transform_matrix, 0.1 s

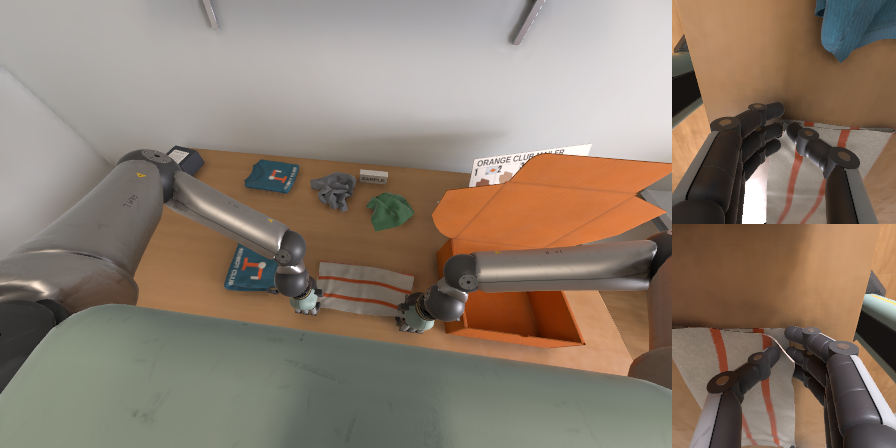R 282 -184 845, 6 8 -100, -100 -1 -6, 4, tips 0 -13 145, 23 10 147, 0 8 145, -23 10 147. L 290 109 844, 6 -8 -99, 100 0 6, 2, tips 0 12 145, 23 -9 147, 0 -8 145, -23 -9 147. Base. Head 7 57. Camera 124 8 1565, 53 7 -84, 13 -99 0
right matrix: 0.016 -0.998 0.056 0.282 -0.997 -0.012 0.079 -0.184 -0.079 -0.057 -0.995 0.845; gripper: 0.004; thumb: 0.000 -0.013 0.145; index: 0.023 0.010 0.147; middle: 0.000 0.008 0.145; ring: -0.023 0.010 0.147
left matrix: 0.002 0.998 0.061 0.290 0.997 0.003 -0.081 0.109 -0.081 0.061 -0.995 0.844; gripper: 0.002; thumb: 0.000 0.012 0.145; index: 0.023 -0.009 0.147; middle: 0.000 -0.008 0.145; ring: -0.023 -0.009 0.147
base: 0.000 0.000 0.000
head: 0.129 0.999

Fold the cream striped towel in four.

right matrix: 0.013 -1.000 0.012 0.270 -0.997 -0.012 0.074 -0.185 -0.074 -0.013 -0.997 0.845; gripper: 0.009; thumb: 0.000 -0.014 0.145; index: 0.023 0.012 0.147; middle: 0.000 0.012 0.146; ring: -0.023 0.012 0.147
left matrix: -0.002 1.000 0.017 0.279 0.996 0.003 -0.086 0.109 -0.086 0.017 -0.996 0.845; gripper: 0.007; thumb: 0.000 0.013 0.145; index: 0.023 -0.012 0.146; middle: 0.000 -0.010 0.146; ring: -0.023 -0.011 0.147
head: 0.130 0.998
